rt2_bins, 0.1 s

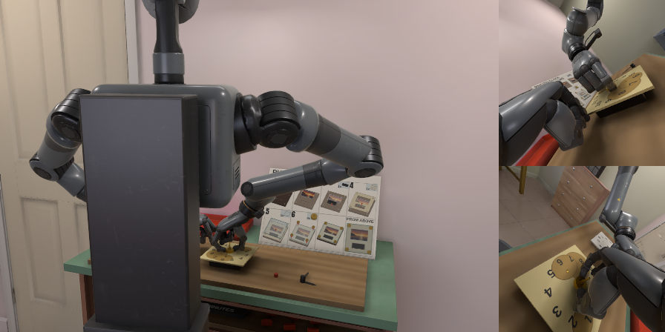R 402 -64 871, 1 -1 -100, -5 100 -1, 10, tips 17 28 107, 25 63 109, 6 45 63, -14 43 56. L 467 7 873, 16 -59 -79, -20 76 -62, 0, tips 23 -44 81, 23 -47 124, 6 -44 75, -13 -40 67. Base. Camera -789 -277 1406, 97 12 -21, 13 -99 1

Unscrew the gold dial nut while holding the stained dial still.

0 127 129 129 129 128 170 255 128 128 128 128 128 128 128 128 128 128 128 128 128 128 128 128 128 128 255 128 128 128 128 128 128 128 128 128 128 128 128 128 128 128
